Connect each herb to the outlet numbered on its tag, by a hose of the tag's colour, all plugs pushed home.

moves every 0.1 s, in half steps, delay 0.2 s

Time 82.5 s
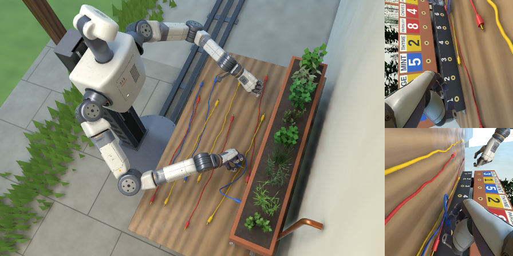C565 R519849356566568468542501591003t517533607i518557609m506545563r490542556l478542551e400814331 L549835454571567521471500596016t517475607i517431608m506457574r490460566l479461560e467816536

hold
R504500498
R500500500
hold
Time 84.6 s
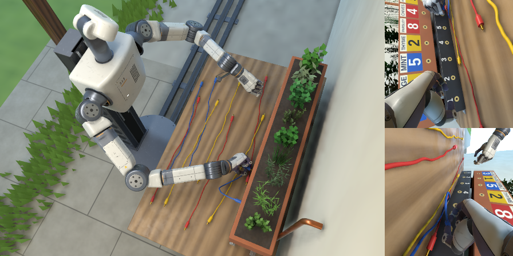C565 R529849353569567472538500592003t518533607i519557609m506545563r490542556l478542551e408812336 L549835454571567521471500596016t517475607i517431608m506457574r490460566l479461560e467816536

R503502497
hold
hold
hold
hold
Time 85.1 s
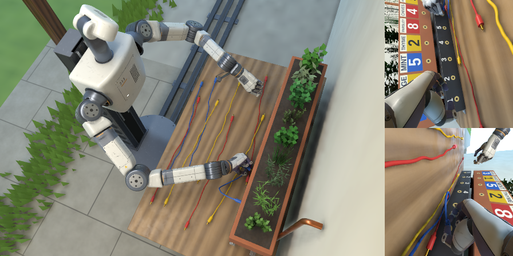C565 R529849353569567472538500592003t518533607i518557609m506545563r490542556l478542551e408812336 L549835454571567521471500596016t517475607i517431608m506457574r490460566l479461560e467816536

R503502497t501519489i504481487m500500501r500500501l501500501
Rt503527480i507474478
Rt503528480
R507502495i507473477r500501499
R508502494m500500499l500500499
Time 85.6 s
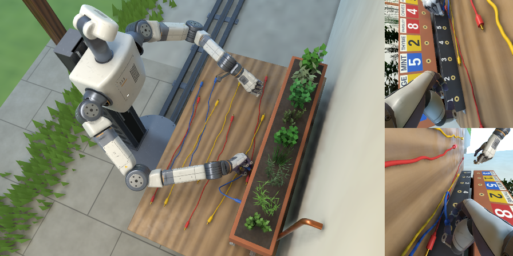C565 R529849353569567472538500592002t518534607i518557609m506545563r490542557l478542552e408812336 L549835454571567521471500596016t517475607i517431608m506457574r490460566l479461560e467816536

R509502492
R512504492
hold
hold
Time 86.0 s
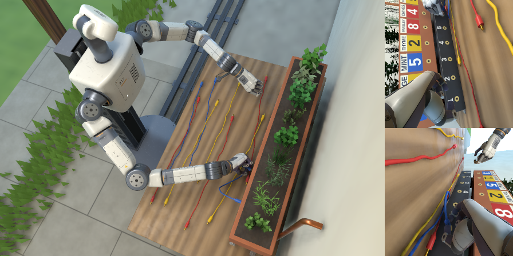C565 R530849352569567472538500592002t519534607i518557609m506545563r490543556l478542551e409812336 L549835454571567521471500596016t517475607i517431608m506457574r490460566l479461560e467816536

R505502494
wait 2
R503502497
R499502499
R497502500
